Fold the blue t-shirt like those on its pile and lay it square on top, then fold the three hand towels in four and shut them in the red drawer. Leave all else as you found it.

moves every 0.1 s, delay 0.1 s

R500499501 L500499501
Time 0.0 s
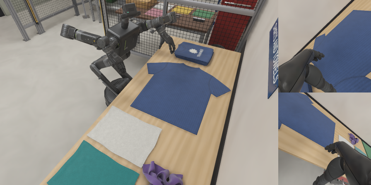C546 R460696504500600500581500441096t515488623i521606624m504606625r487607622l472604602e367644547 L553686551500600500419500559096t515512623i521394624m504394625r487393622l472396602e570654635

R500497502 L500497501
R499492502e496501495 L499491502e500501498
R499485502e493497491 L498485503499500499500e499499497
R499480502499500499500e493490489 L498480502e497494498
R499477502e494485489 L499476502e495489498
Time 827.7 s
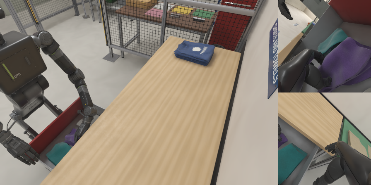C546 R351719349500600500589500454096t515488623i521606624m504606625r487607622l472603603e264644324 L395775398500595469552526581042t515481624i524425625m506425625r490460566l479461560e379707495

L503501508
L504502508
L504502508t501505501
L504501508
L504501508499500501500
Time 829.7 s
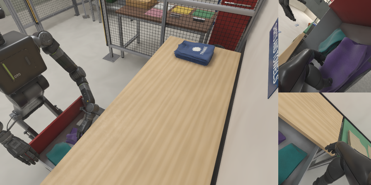C546 R352719349500600500589500454096t515488623i521606624m504606625r487607622l472603603e264644324 L398773404499595468552527581046t516486624i524424625m506425625r490460566l479461560e381706500

L498476501504498500500t500488499i499505500m500505499r500499499l500499499
L497476502506496500500t499497500i500499500m500499500r500499500l500499500
L494476503507495500500t499498500i500498500m500498500
L492476505507495499500i500497500r500500501
L491477506507495499500
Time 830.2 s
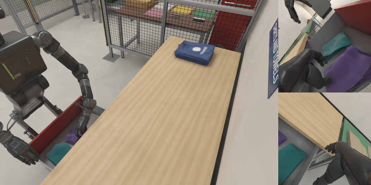C546 R352719349500600500589500454096t515488623i521606624m504606625r487607622l472603603e264644324 L397761405501597476548520585041t515481624i524425625m506425625r490459566l478461559e384704506

L489479507507495500500
L488482507506496500500
L489485507505496500500
L493491505
hold
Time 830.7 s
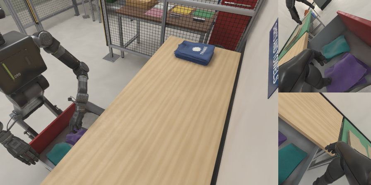C546 R352719349500600500589500454096t515488623i521606624m504606625r487607622l472603603e264644324 L391750409504599488540510591042t515482624i523424625m506424625r490459566l478460560e385703511

hold
hold
L501499500
hold
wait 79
L501502494503502499500t500496500i500503500m500503500
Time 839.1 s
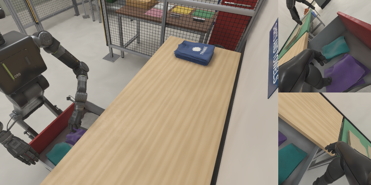C546 R352719349500600500589500454096t515488623i521606624m504606625r487607622l472603603e264644324 L390749409504599488540509591042t515482624i523424625m506424625r490459566l478460560e385703511

L501505488505503497500t500495500i500505500m500505500
L501507484505503497500t500495500m500505500
L501508484506504497500t500496500i500504500m500504500
L501509485506504496500t501490498i500504499m500504499r500500499l501500499
L501511485506504496500t500499500i500501500m500502500r499500500l501501500
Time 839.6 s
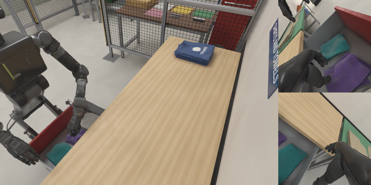C546 R351719348500600500589500454096t515488623i521606624m504606625r487607622l472603603e264644324 L391753402508600497545499589031t515476624i523430625m506430625r490459566l478460560e386703501

L501512486507505496500t501491498i500505499m500505499r500500499l500500499
L501513487507505496500t502481494i499510498m500510497r500500497l500500497
L501514489507504496500t500503501i500500501m500499501r500500501l500500501
L501515490507504496500r500500501l500500501
L501515492505504497500m500493502
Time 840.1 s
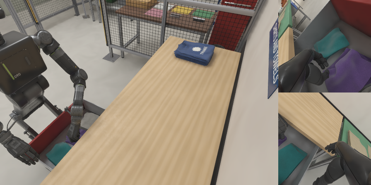C546 R352719349500600500589500454096t515488623i521606624m504606625r487607622l472603603e264644324 L392760396516598509552484584014t516465622i523436625m506436624r490460565l479461559e387701487

L502515493503502498500t499506501
L501516495
L501517497
L501517499
L501516500
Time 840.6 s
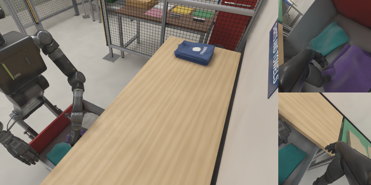C546 R352719349500600500589500454096t515488623i521606624m504606625r487607622l472603603e264644324 L392770393518597513553479582028t515475624i523432626m506431625r490460566l478461559e386700479

L500514501
L500512501
L500507501
L500502501
hold
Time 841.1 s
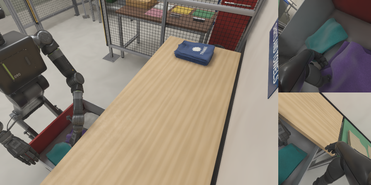C546 R352719349500600500589500454096t515488623i521606624m504606625r487607622l472603603e264644324 L392776393518597513553479582028t515475624i523432626m506431625r490460566l478461559e384701476

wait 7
Lt500496500i500504500m500503500
L501499502t500494500i500507500m500505500
L502499503t500494500m500505500
L502499503t500495500i500507500m500505500
L502499503t500496500i500507500m500505500
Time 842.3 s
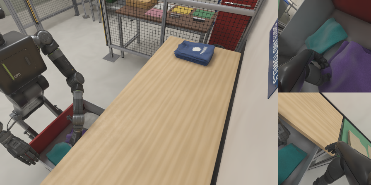C546 R352719349500600500589500454096t515488623i521606624m504606625r487607622l472603603e264644324 L393776393519597513553479582019t515470624i523438626m506435625r490460566l478461559e384701477

L501499503t500496500i500507499m500505500
L501499503499500500500t500495500i500507499m500505500
L502499503t500495500i500507500m500505500
L502498503t500495500m500505500
L501498502t500494500i500507499m500506500
